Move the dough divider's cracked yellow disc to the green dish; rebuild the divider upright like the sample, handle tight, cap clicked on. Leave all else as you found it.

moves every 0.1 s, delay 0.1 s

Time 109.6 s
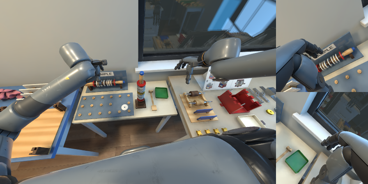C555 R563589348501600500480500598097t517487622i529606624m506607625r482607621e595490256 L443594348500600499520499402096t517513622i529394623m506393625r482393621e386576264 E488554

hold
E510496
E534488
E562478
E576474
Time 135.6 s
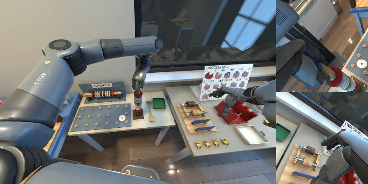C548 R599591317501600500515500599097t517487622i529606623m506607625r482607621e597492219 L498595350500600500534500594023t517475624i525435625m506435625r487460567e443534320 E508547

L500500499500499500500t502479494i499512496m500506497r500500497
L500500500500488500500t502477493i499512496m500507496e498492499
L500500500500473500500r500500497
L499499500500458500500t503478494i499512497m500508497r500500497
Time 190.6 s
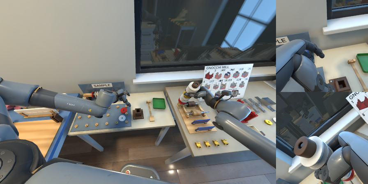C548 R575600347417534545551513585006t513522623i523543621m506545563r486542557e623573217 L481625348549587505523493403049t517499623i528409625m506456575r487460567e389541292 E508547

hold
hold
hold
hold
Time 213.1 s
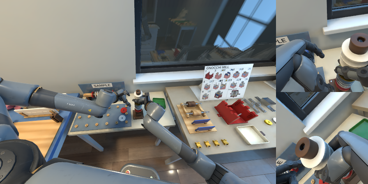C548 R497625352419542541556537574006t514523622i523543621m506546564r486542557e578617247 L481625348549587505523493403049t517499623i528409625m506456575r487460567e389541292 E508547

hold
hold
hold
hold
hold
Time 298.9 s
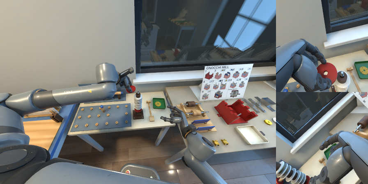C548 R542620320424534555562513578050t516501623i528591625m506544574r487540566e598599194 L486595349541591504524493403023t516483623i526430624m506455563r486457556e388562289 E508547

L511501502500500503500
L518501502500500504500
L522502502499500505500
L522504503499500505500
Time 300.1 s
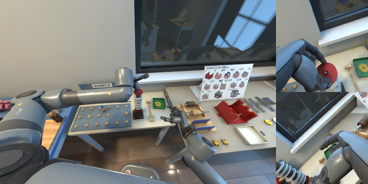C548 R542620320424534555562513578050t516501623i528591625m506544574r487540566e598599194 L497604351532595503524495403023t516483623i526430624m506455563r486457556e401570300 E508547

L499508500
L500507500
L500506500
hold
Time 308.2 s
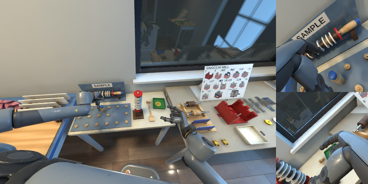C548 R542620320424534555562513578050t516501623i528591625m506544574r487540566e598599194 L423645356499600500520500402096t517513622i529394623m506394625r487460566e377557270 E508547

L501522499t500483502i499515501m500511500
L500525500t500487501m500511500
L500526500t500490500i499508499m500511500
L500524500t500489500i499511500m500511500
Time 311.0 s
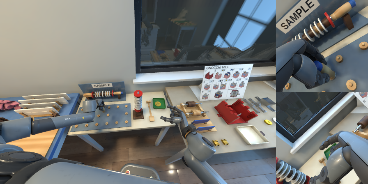C548 R542620320424534555562513578050t516501623i528591625m506544574r487540566e598599194 L424663356500600500521500402018t517471623i525436624m506436624r487460561e379569270 E508547

L503459500500499501500r500499497e494471501
L508445500500498500500e494465500
L520443498500494500500e497471503
L531446497500490500500r500499499
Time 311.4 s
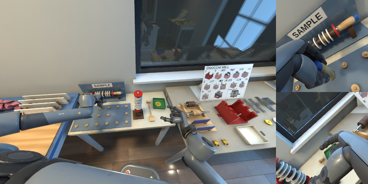C548 R542620320424534555562513578050t516501623i528591625m506544574r487540566e598599194 L426644356500600501524501403018t516471623i525436624m506436624r487459558e377556271 E508547

L539450497499488500500
L543452497499487500500
L545452497499486500500
L544453496499487500500
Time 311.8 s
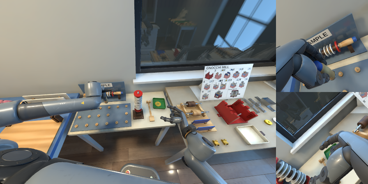C548 R542620320424534555562513578050t516501623i528591625m506544574r487540566e598599194 L443622354500600501541500409018t516471623i525436624m506436624r487458557e381559280 E508547

L545452496500488500500
L545452497500489501500e535510544
L545453497499489501500e540494547
L546454496499489500500e540474545
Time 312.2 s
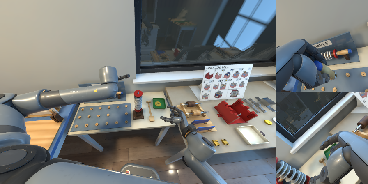C548 R542620320424534555562513578050t516501623i528591625m506544574r487540566e598599194 L460604353500600501555501417018t516471623i525436624m506436624r487458557e391563293 E508547

L547460496499490500500e543459541
Re499499500 L548469496500490500500e544448534
L550481496500490500500e548451528
L549492496500491500500e549464521
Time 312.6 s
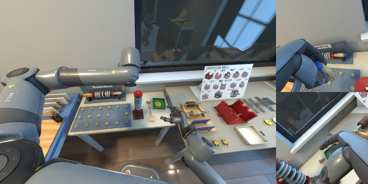C548 R542621320424534555562513578050t516501623i528591625m506544574r487540566e598600193 L480588352500600501568500427018t516471623i525436624m506436624r487458557e409548311 E508547

L542498497500493500500e544478515
L530500498500495499500e532489509
L515500498500497499500e517494504
L503500499
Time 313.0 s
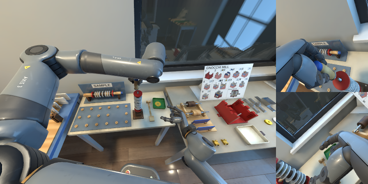C548 R542620320424534555562513578050t516501623i528591625m506544574r487540566e597600194 L498586350499600501576501436018t516471623i525436624m506436624r487458557e429536318 E508547

hold
hold
Lt505473490r500499499
L501502500500498500500
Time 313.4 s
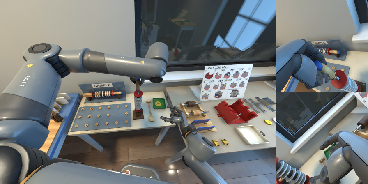C548 R542620320424534555562513578050t516501623i528591625m506544574r487540566e598599194 L499586350500600501577501436018t516471623i525436624m506436624r487458557e429536318 E508547

L500503500499496500500e503495500
L500504500499495500500e504493500
L500504500500494499500e504494500
L500505500500493499500e505494500
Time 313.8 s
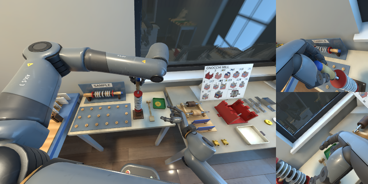C548 R542620320424534555562513578050t516501623i528591625m506544574r487540566e598599194 L499587350500600500580500440018t518471623i525436624m506436624r486457556e430534318 E508547

L499505500500493500500e505494500
L500505500500494500500e506494500
L500505500500494500500e505495500
L500505500500495500500e504495500
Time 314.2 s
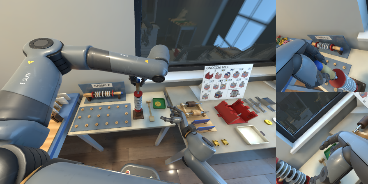C548 R542620320424534555562513578050t516501623i528591625m506544574r487540566e598599194 L499590350501600500586500449018t518471623i525436624m506436624r486457556e433531318 E508547

L500504500e502493499
L500504499500499500500e502494499
L499505499e502495499
L500505500e502494499
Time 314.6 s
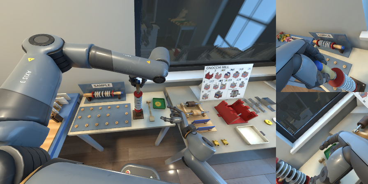C548 R542620320424534555562513578050t516501623i528591625m506544574r487540566e598599194 L499592350500600500588500452018t518471623i525436624m506436624r486457556e434529318 E508547

L500505500e502494499
L500505500e502494499
L500505500e502495499
L500505500e503495499
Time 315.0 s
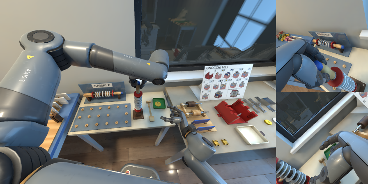C548 R542620320424534555562513578050t516501623i528591625m506544574r487540566e598599194 L499594350500600500588500452018t518471623i525436624m506436624r486457556e435527317 E508547

L500500500e500500500
hold
hold
hold
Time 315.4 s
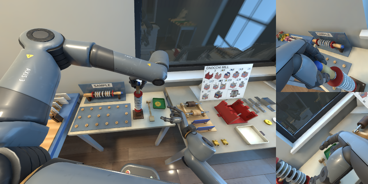C548 R542620320424534555562513578050t516501623i528591625m506544574r487540566e598599194 L499595351500600500588500452018t518471623i525436624m506436624r486457556e435526317 E508547

Lt503473490i499515495
hold
hold
L500500500500511500500e495490496
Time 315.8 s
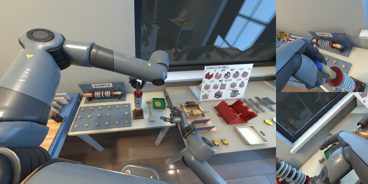C548 R542620320424534555562513578050t516501623i528591625m506544574r487540566e598599194 L499595351500600500588500452018t517471623i525436624m506436624r486457556e435526317 E508547

L500500500500526500500e486483492
L499500499500540500500
L499500499500552500500
L499500500500558500500
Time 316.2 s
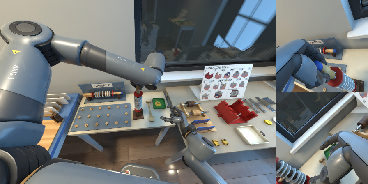C548 R542620320424534555562513578050t516501623i528591625m506544574r487540566e598599194 L499594350500600500558500418018t518471623i525436624m506436624r486457556e424522313 E508547

L499500500500559500500
L500500499500559500500
L500500499500559499500e458504473
L499500500500554499500
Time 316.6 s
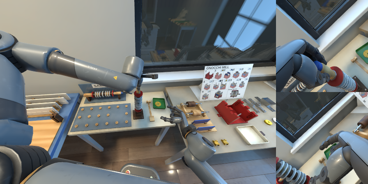C548 R542620320424534555562513578050t516501623i528591625m506544574r487540566e598599194 L499595350499600499484499401018t518471623i525436624m506436624r486457556e408524306 E508547

L499500500500546499500
L499500501500541499500
L500500501500538499500e500492497
L500500501500535500500
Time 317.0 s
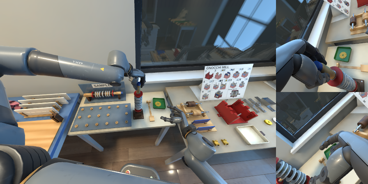C548 R542620320424534555562513578050t516501623i528591625m506544574r487540566e598599194 L499595350499600499422499437018t518471623i525436624m506436624r486457556e400524299 E508547

L500500501500535500500e504510508
L500500501500536500500
L499500500500541500500
L500500500500545500500t502473490
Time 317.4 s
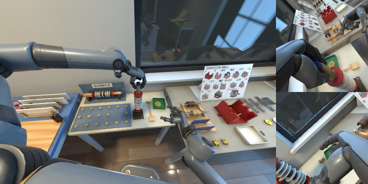C548 R542620320424534555562513578050t516501623i528591625m506544574r487540566e598599194 L499595350500600500400500493018t518471623i525436624m506436624r486457556e403529304 E508547

L500500500500550501500
L500500500500556501500e539519527
L500500500500559501500
L501500500500560501500
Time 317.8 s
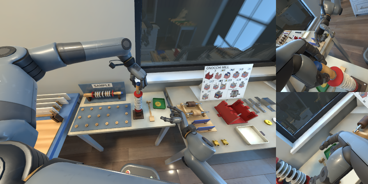C548 R542620320424534555562513578050t516501623i528591625m506544574r487540566e598599194 L498595350501600500425501566018t517471623i525436624m506436624r486457556e418537314 E508547

L500500500500560501500e553507518
L500501500501560502500
L500500500501553502500e541494506
L500500500501543502500e534483503
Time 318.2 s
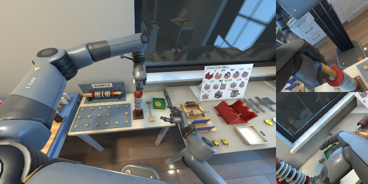C548 R542620320424534555562513578050t516501623i528591625m506544574r487540566e598599194 L499595350502600500503500600018t517471623i525436624m506436624r486457556e438539320 E508547

L499500501501527502500e521484500
hold
L498500501500502501500
hold
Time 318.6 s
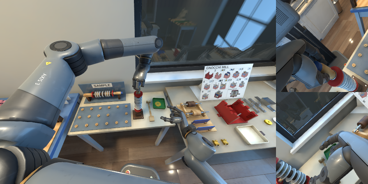C548 R542620320424534555562513578050t516501623i528591625m506544574r487540566e598599194 L498595350501600499534500594018t517471623i525436624m506436624r486457556e443534320 E508547

hold
L500500499501500500500
Lt502476491i499513495m500512495
L500500500t501489497i500506498m500505498
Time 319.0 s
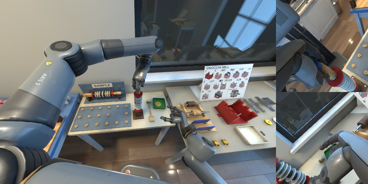C548 R542620320424534555562513578050t516501623i528591625m506544574r487540566e598599194 L498595350500600500535500594018t517471623i525436624m506436624r486457556e443534320 E508547

L500500501500498500500t500501500i500499500m500499500
L500500500500491500500
L500500500500482500500t500501500i500498500m500498500
L499500500500467500500t500501500i500498500m500498500e481498498
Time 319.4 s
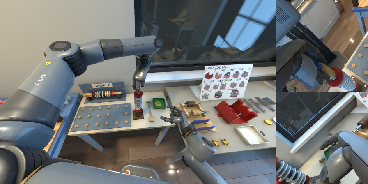C548 R542620320424534555562513578050t516501623i528591625m506544574r487540566e598599194 L498595350500600500526500597022t516473624i525434624m506435624r486457556e441535320 E508547

L499500499500451500500t500503500i500496500m500496500e467493494
L499500499500443499500t501506500i501494500m500495500r500502504
L499499500500440499500t501505500r500503506e451490485
L499499500500440499500t500502500i500498500r500502507
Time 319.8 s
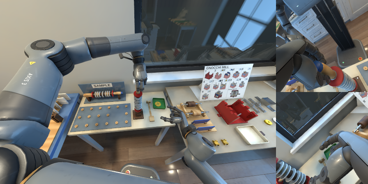C548 R542620320424534555562513578050t516501623i528591625m506544574r487540566e598599194 L499595350499600500454499589032t517478624i526429624m506430625r487458558e424532316 E508547

L500499499500441499500r500500506e454481475
L501499499500444498500r500500504
L501498499500449498500e471475474
L500499499500454499500r500500501
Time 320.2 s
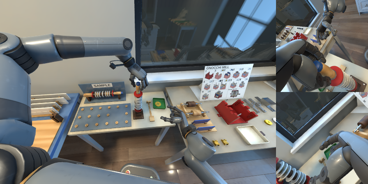C548 R542620320424534555562513578050t516501623i528591625m506544574r487540566e598599194 L499595350499600500405499532034t517479624i526428624m506429625r487459565e411525308 E508547

L500499500501462499500r500500501
L501500500501471499500e498476486
L501500500500474499500e507470487
L501500500500474500500
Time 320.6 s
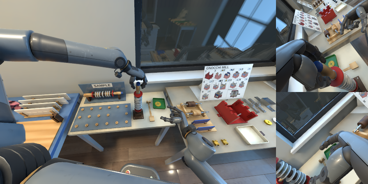C548 R542620320424534555562513578050t516501623i528591625m506544574r487540566e598600194 L499595350500600499405500470034t517478624i526428624m506428625r487460567e407511299 E508547

L500499499501474500500e504484492
L500500498501474500500e493505498
L500501499500474499500e489517503
L499500501500473499500
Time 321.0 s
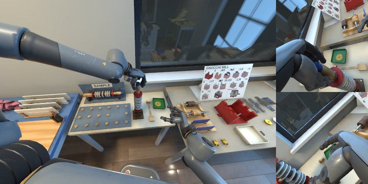C548 R542620320424534555562513578050t516501623i528591625m506544574r487540566e598599194 L498595350499600500420499440034t517478624i526428624m506428625r487460567e407508297 E508547

L500499501500467499500
L502500500500455500500
L503500500500445500500e532494519
L502499501500441500500
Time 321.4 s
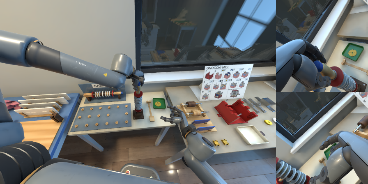C548 R542620320424534555562513578050t516501623i528591625m506544574r487540566e598599194 L499595350500600499472499404034t517478624i526428624m506428625r487460567e413511303 E508547

L501500501500441500500e552490520
L500501500500440501500
L500500500500442501500e553499514
L500500499499449501500
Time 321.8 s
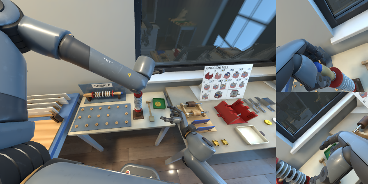C548 R542621320424534555562513578050t516501623i528591625m506544574r487540566e598600194 L499595351501600500557499418034t517478624i526428624m506428625r487460567e434509310 E508547

L500500498499460501500
L500500498499479501500
hold
hold
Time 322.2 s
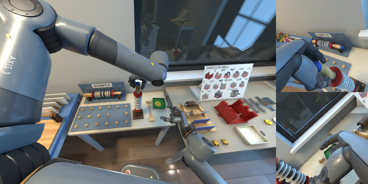C548 R542620320424534555562513578050t516501623i528591625m506544574r487540566e598599194 L499595351500600500588500453034t517478624i526428624m506428625r487460567e442511312 E508547

hold
L500500500t500495500i500503500m500504500
L499500501i500504500m500505500
Lt500495500m500505500
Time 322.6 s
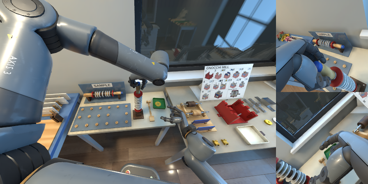C548 R542620320424534555562513578050t516501623i528591625m506544574r487540566e598599194 L499595351500600500588500452032t517477624i526429624m506429625r487460567e442511312 E508547

L499500500500502500500t500495500i500504500m500505500
L499500500500515500500t500501500i500504500m500505500
L500500500500530500500m500500499e479493494
L499500500500544500500i500504500m500499499
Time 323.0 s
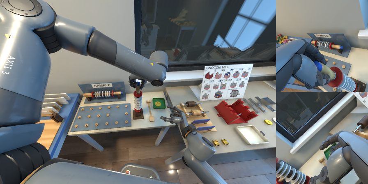C548 R542620320424534555562513578050t516501623i528591625m506544574r487540566e598599194 L498595351500600500580500439023t517475624i525434624m506435625r487460567e437509311 E508547

L499500499500554500500t500497499i500499500m500501500e454497487
L499500499500559500500t501487497i500503499m500507499r500500499
L499500499500560499500t502477493i499508497m500512496r500500497e445507480
L499501499500559499500t502472490i499513496m500515494
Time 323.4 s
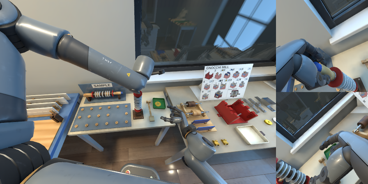C548 R542620320424534555562513578050t516501623i528591625m506544574r487540566e598599194 L498595351499600499511499401020t518472623i525435624m506436625r487460566e417510304 E508547

L499500499500558500500r500500497e460508479
L499500500500549499500r500500497e476501483
L500500501500539499500m500514494r500500497e491493489
L500500501500533500500r500500497
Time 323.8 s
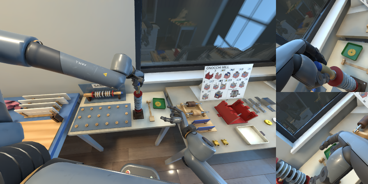C548 R542620320424534555562513578050t516501623i528591625m506544574r487540566e598599194 L498595350499600499437499422018t518471623i525436624m506436625r487460562e406511298 E508547

L499500501500531500500
L499500501500529499500r500499497e502500501
L500500501500528500500e495517507
L500500500500527501500e491530511
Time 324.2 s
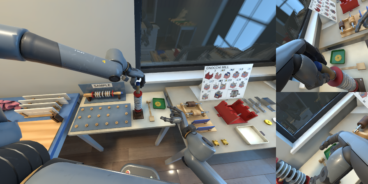C548 R542620320424534555562513578050t516501623i528591625m506544574r487540566e598599194 L498595351500600500409500458018t518471623i525436624m506436625r487459559e406512298 E508547

L499500500500529500500r500499498e492536513
L499500500500537500500e498543518
L499500500500545501500
L499500500499552501500
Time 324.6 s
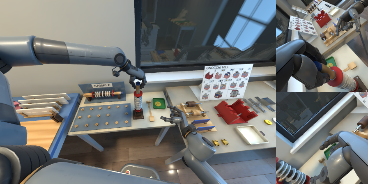C548 R542620320424534555562513578050t516501623i528591625m506544574r487540566e598599194 L498595350500600500400500507018t517471623i525436624m506436625r487458556e406528305 E508547

L500500500499557501500
L501501500500560501500e546519527
L500501500500560501500
L500501500500560501500e553506518
